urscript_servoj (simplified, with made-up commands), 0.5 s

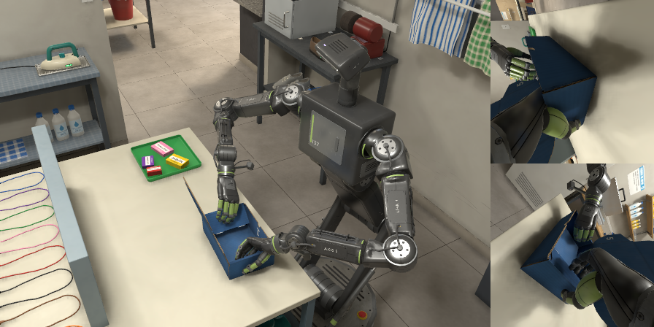R joints 50 56 -68 120 59 -42 -22, 444 -122 59, 41 2 -91, 21 97 11, 43, tips 16 19 124, 21 77 125, 4 77 125, -12 74 122, -28 76 109. L joints 53 47 -78 108 47 -30 -55, 511 88 28, 79 -6 -60, 20 96 17, 5, tips 15 -33 124, 21 -54 125, 4 -53 124, -12 -50 122, -27 -52 109. Torso joints 458. Base. Camera 1084 892 1180, -47 -65 -60, -81 59 0
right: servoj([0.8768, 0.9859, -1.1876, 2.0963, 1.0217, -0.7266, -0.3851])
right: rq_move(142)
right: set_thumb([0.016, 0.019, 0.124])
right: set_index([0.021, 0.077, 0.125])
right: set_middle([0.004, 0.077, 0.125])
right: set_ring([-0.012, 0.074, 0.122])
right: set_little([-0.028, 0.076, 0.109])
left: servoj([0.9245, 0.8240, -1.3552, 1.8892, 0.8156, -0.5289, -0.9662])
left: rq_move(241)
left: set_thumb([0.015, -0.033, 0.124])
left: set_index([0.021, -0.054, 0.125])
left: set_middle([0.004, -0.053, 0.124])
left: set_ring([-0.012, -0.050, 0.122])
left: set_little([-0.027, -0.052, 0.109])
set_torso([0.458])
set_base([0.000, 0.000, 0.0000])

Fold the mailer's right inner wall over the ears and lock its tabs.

right: servoj([0.6597, 0.9962, -1.1316, 2.1985, 0.3683, -0.6918, -0.1906])
right: rq_move(173)
right: set_thumb([0.016, 0.026, 0.124])
right: set_index([0.021, 0.072, 0.125])
right: set_middle([0.004, 0.073, 0.125])
right: set_ring([-0.012, 0.070, 0.122])
right: set_little([-0.028, 0.072, 0.109])
left: servoj([0.8899, 0.8220, -1.3465, 1.8818, 0.7559, -0.5056, -0.9575])
left: rq_move(255)
left: set_thumb([0.016, -0.046, 0.119])
left: set_index([0.020, -0.048, 0.123])
left: set_middle([0.004, -0.051, 0.123])
left: set_ring([-0.012, -0.049, 0.121])
left: set_little([-0.028, -0.052, 0.109])
set_base([0.000, 0.000, 0.0002])
